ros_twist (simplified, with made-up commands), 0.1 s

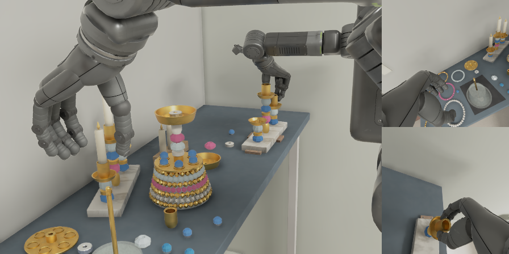R 379 -609 115, 0 0 -100, -47 -89 0, 22, tips 16 28 125, 23 66 125, 6 65 125, -10 43 56, -22 42 51. L 328 433 337, 0 -20 -98, -100 0 0, 47, tips 15 -16 124, 21 -78 126, 4 -78 125, -12 -78 122, -27 -80 109. Base. Camera 13 841 518, 40 -86 -32, -91 -41 -5

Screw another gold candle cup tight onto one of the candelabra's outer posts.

right_twist: {linear: {x: -0.002, y: 0.007, z: 0.001}, angular: {x: -0.04, y: 0.01, z: 0.18}}
right_gripper: {position: 0.007}
right_thumb: {thumb_x: -0.004, thumb_y: -0.062, thumb_z: 0.021}
right_index: {index_x: 0.006, index_y: 0.033, index_z: 0.011}
right_middle: {middle_x: 0.001, middle_y: 0.031, middle_z: 0.015}
right_ring: {ring_x: 0.000, ring_y: 0.000, ring_z: 0.000}
right_little: {little_x: 0.000, little_y: 0.000, little_z: 0.000}
left_twist: {linear: {x: 0.000, y: 0.000, z: 0.000}, angular: {x: 0.00, y: 0.00, z: 0.00}}
left_gripper: {position: 0.048}
left_thumb: {thumb_x: 0.000, thumb_y: 0.000, thumb_z: 0.000}
left_index: {index_x: 0.000, index_y: 0.000, index_z: 0.000}
left_middle: {middle_x: 0.000, middle_y: 0.000, middle_z: 0.000}
left_ring: {ring_x: 0.000, ring_y: 0.000, ring_z: 0.000}
left_little: {little_x: 0.000, little_y: 0.000, little_z: 0.000}
cmd_vel: {linear: {x: 0.000, y: 0.000}, angular: {z: 0.00}}
